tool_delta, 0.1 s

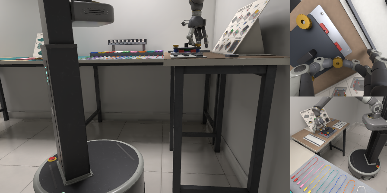R 323 8 1291, 0 100 0, 70 0 71, 24, tips 0 -27 158, 30 95 176, 0 20 160, -30 95 176. Base. Camera 909, -1 26 97, 100 2 0

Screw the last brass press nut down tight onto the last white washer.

R500500501500500503486t500505498i500500500m500492497r500500500 B500500500
